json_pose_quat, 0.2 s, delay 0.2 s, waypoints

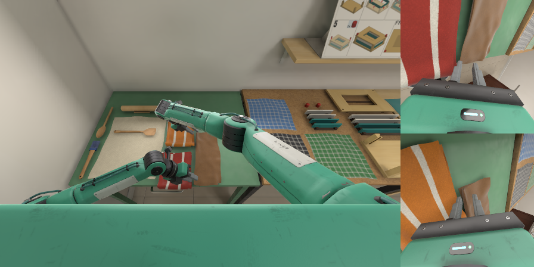R 615 35 826, 0 -62 -79, 0 -79 62, 26. L 353 37 827, -1 -61 -79, 1 -79 61, 26. Base. Head 0 55. Camera 127 2 1505, 57 0 -82, 0 -100 0
{"right": {"position": [0.615, 0.035, 0.826], "rotation": [0.326, 0.945, -0.001, -0.001], "gripper": 0.026}, "left": {"position": [0.353, 0.037, 0.827], "rotation": [0.325, 0.946, 0.003, -0.005], "gripper": 0.026}, "base": [0.000, 0.000, 0.000], "head": [0.000, 0.961]}

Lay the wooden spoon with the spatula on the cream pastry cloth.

{"right": {"position": [0.611, 0.052, 0.872], "rotation": [0.247, 0.967, 0.056, 0.009]}, "left": {"position": [0.358, 0.083, 0.866], "rotation": [0.276, 0.961, 0.000, -0.006]}, "head": [0.000, 0.958]}
